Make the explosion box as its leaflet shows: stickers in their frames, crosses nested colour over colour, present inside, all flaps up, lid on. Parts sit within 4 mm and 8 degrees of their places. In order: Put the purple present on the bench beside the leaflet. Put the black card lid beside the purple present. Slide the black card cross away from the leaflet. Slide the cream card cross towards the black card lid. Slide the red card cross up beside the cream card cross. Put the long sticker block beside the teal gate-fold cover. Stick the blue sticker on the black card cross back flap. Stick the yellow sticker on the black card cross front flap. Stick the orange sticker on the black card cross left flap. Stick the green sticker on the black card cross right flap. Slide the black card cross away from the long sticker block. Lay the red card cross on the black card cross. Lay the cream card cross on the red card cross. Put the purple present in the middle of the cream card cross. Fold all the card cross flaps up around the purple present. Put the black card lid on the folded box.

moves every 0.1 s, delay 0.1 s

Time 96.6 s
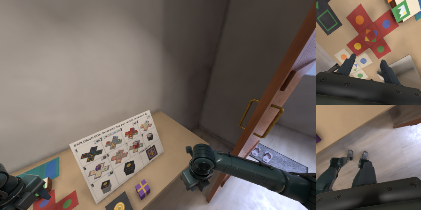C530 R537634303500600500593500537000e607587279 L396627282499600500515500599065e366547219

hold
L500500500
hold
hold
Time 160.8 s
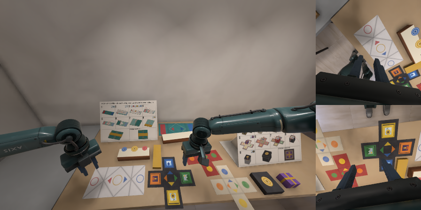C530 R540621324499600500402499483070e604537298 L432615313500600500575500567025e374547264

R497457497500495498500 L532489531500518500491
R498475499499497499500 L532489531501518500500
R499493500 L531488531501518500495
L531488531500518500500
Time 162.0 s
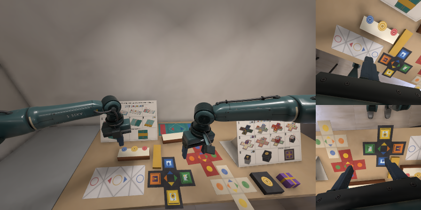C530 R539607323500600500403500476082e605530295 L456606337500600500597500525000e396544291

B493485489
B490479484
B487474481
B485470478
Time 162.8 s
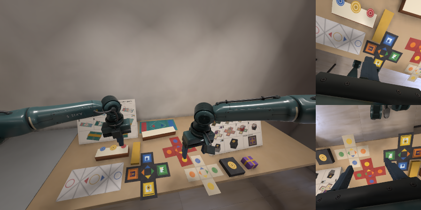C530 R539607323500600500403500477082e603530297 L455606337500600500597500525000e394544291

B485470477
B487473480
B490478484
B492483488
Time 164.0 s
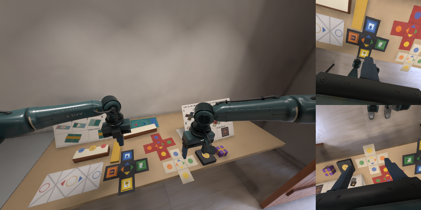C530 R539607323500600500403500477082e605530295 L455606337500600500597500525000e396544291

R500508500e500508500 L500508500e500508500
R500514500e500515500 L500514500e500515500
R500519500e500519500 L500519500e500519500
R500524500e500522501 L500524500e500521500
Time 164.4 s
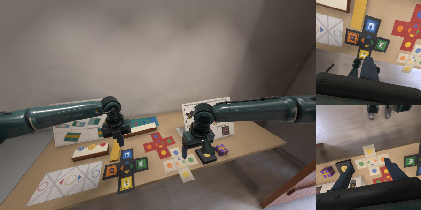C530 R539607323500600500403500476082e605530295 L456606337500600500597500525000e396543291

R500523500e499521501 L500523500e500520500
R500520500e500519500 L500520501e500519500
R500519500e500519500 L500519500e500519500
R500518500e500519500 L500518500e500519500
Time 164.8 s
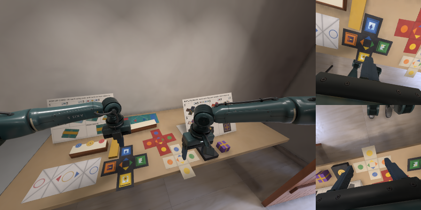C530 R539609323500600500403500477082e605530295 L455608337500600500597500525000e396543291

R500519500e500519500 L500519500e500519500
R500518500e500518500 L500518500e500519500
R500517500e500518500 L500517500e500518500
R500518500e500518500 L500518500e500517500
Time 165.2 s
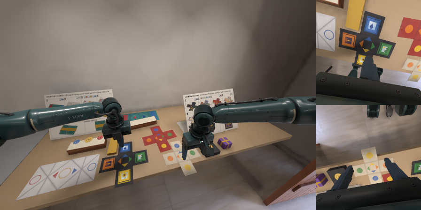C530 R539609323500600500403500477082e605530295 L456608337500600500597500525000e396544291

R500518500e500518500 L500517500e500517500
R500517500e500517500 L500517500e500518500
R500516500e500516500 L500516500e500517500
R500516500e500516500 L500516500e500516500
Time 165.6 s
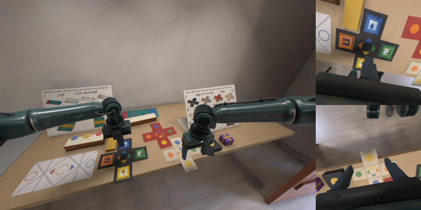C530 R539609323500600500403500477082e605530295 L456608337500600500597500525000e396544291

R500516500e500517500 L500516500e500516500
R500516500e500517500 L500517500e500516500
R500514500e500515499 L500514500e500515500
R500508500e501511498 L500507500e500511500
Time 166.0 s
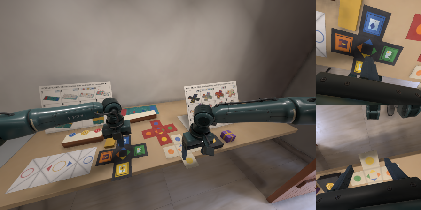C530 R539608323500600500403500477082e605530295 L456608337500600500597500525000e396544291

hold
hold
hold
hold
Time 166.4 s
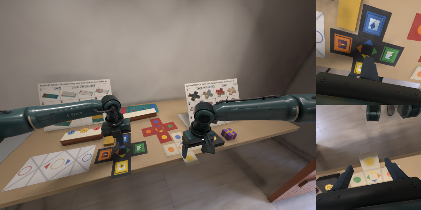C530 R539606323500600500403500476082e605530295 L456605337500600500597500525000e396543291

hold
L497518503
L494533507
L493534507
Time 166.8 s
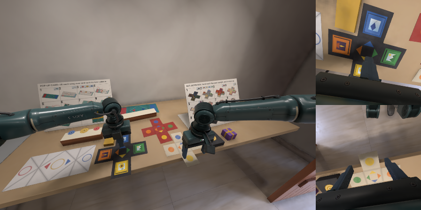C530 R539606323500600500403500476082e605530295 L454611338500600500597500525000e396545291

L496526505
L498518503
L500511500
L503507490500499500500
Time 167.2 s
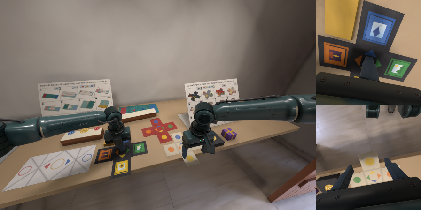C530 R539606323500600500403500477082e605530295 L453620340500600500597500525000e397550292

L506507480
L508507474499499500500
L509507474
L509507474498498500500
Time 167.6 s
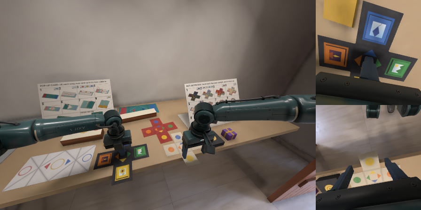C530 R539606323500600500403500476082e605530295 L456620333500600502596500527000e395550291

L509507473
L508507473498499500500
L508507472498498500500
L508506473
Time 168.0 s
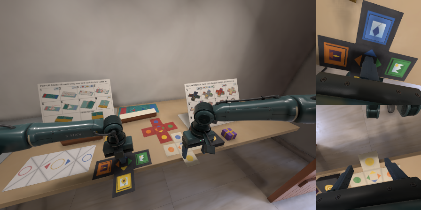C530 R539606323500600500403500476082e605530295 L459620323500600501596500529000e394551290

L508506475498499500500e498500499
L505506483
hold
hold
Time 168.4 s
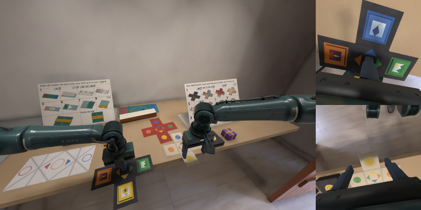C530 R539607323500600500403500477082e605530295 L462620316500600501595500530000e394550289

hold
L496506502499504500500
L493506507499507500500
L493506508499505500500
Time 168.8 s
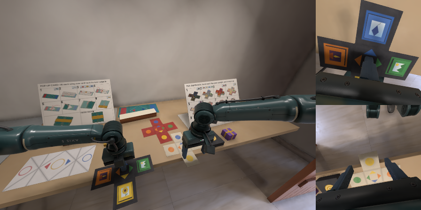C530 R539606323500600500403500477082e605530295 L461620317500600500596500526000e393550289

hold
hold
hold
R500520500500499500500 L499502500
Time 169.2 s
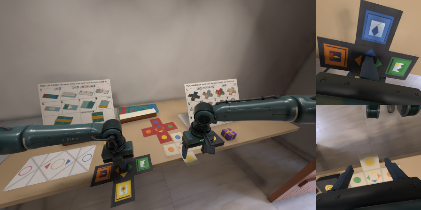C530 R539606323500600500403500476082e605530295 L461620318500600500597500523000e393550289

R500538500 L500497500500500500500
R500535500500499500500 L500486500
R500521500 L500476500
R500510499 L500482500
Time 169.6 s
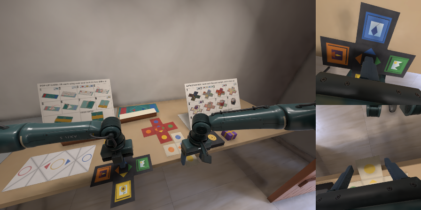C530 R539619322500600500403500475082e604536297 L461616318500600500597500523000e393549288

L500494500
R500501500
R500500500500500500497
hold
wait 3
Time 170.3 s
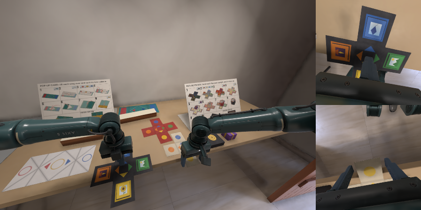C530 R539621322500600500403500475082e604537298 L461613318500600500597500523000e393547288

hold
R500500500500500500497
hold
R500500500500500500497
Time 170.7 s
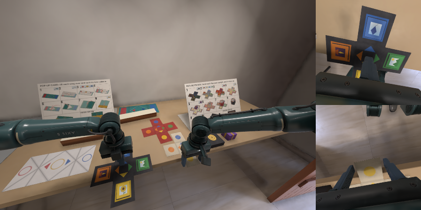C530 R539621322500600500403500475076e604537298 L461613318500600500597500523000e393547288

hold
R500500500500500500497
hold
R500500500500500500497
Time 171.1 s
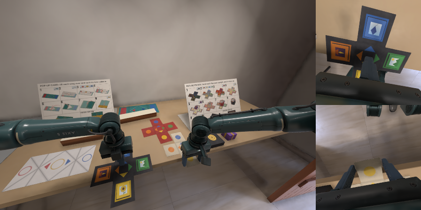C530 R539621322500600500403500475070e604537298 L461613318500600500597500523000e393547288

hold
R500500500500500500497
hold
R500500500500500500497
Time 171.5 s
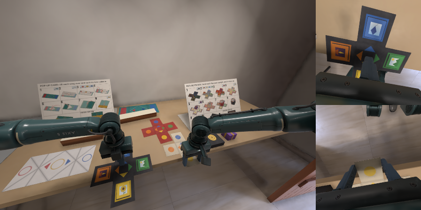C530 R539621322500600500403500475065e604537298 L461613318500600500597500523000e393547288

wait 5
L499500499
hold
L499500500
hold
hold
R500486500e503491497 L510487514504500501500
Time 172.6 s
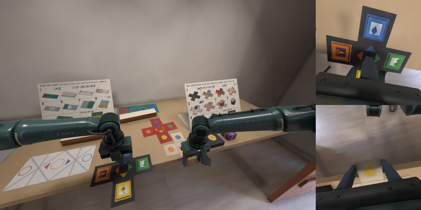C530 R539621322500600500403500475065e604537298 L460613318500600500597500523000e392547288

R503472501e506484493 L520475528508500502500
R515468502 L526476535510500503500
R528472504 L528484537510499503500
R540482507 L530491539511499503500
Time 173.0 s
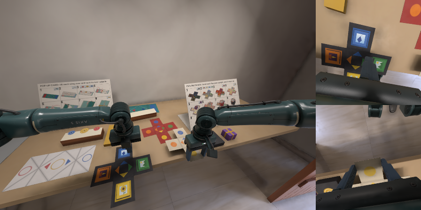C530 R544609323500600500403500475065e607532294 L469605330497599511597500523000e400543294

R548493508 L530496541512500503500
R552498508e526505469 L530498541512500502500
R552498508e523504469 L530499541512500502500
R551498509500500500500 L530500541513500503500e541497512
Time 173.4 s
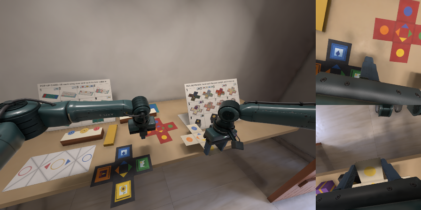C530 R565606327500600500403500475065e619533281 L482602348493596528597500524000e416541302

R548499508 L530501541513499503500
R530499505 L530502541512499502500
L530505541512500502500
L529510540512500503500
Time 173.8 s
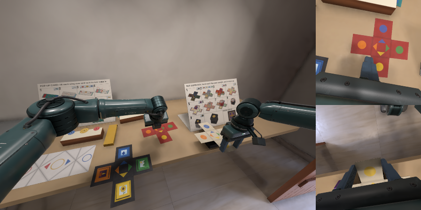C530 R581605329500600500403500475065e626536271 L495603366488589544597500525000e434542306

L527513536511500503500
L517510521507500501500
R500500500 L505504507
hold
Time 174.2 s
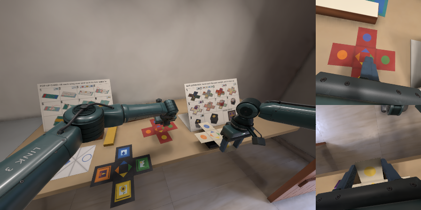C530 R581605329500600500403500475065e626536271 L504606378485583554597500526000e452547306

L499500500501501500500
hold
hold
L494514507
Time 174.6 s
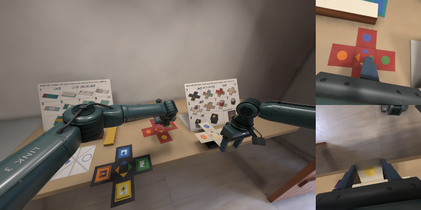C530 R581605330500600500403500475065e626536271 L504606378486582555597500525000e451547306

L490527513500499500500
L490527511
L494519507
L497513503
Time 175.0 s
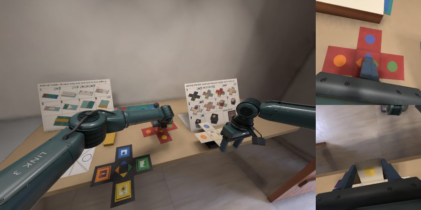C530 R581605329500600500403500475065e626536271 L500616382485582555597500526000e452552306

L500509499
L507505491495501499500
L513506483488502497500
L517506478486503497500
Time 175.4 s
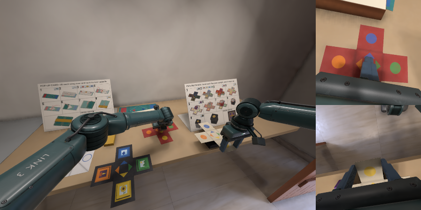C530 R581605330500600500403500475065e626536271 L502618381486585552597500525000e453554306

L518507477486503497500
L519507476485503497500
L518507476485503496500
L517506476486503497500
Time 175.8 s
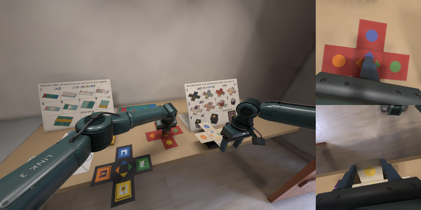C530 R581605330500600500403500475065e626536271 L509619372492594534598501521000e457554305

L516506476487503497500
L514506475488503498500
L512506474490503498500
L511506474491503498500
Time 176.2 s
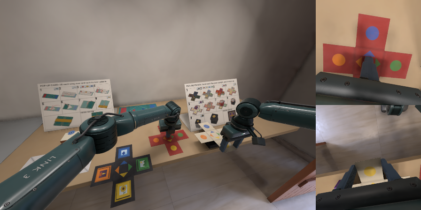C530 R581605330500600500403500475065e626536271 L515619362496598518598501517000e460555304

L509505474491503499500
L510505474492503499500
L510505473492503499500
L509505473492503499500
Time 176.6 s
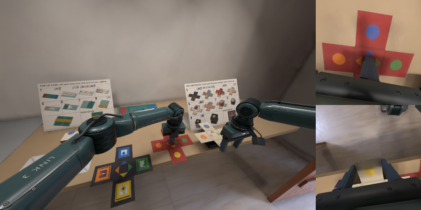C530 R581605330500600500403500475065e626536271 L519620352499600508599500513000e459556304

L508505476493502499500
L505505484
L502504493498501500500
hold
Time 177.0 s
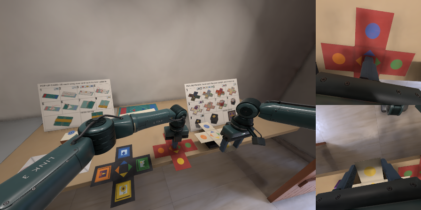C530 R581605330500600500403500475065e626536271 L521620345500600501599500511000e458557304

hold
L498504503499494500500
L496504508499490500500
L496504508500493500500
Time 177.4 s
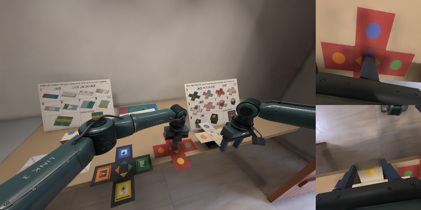C530 R581605330500600500403500475065e626536271 L521620346500600500599500516000e459557304

L498504503500497500500
L498504501
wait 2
L500501501
L500495501
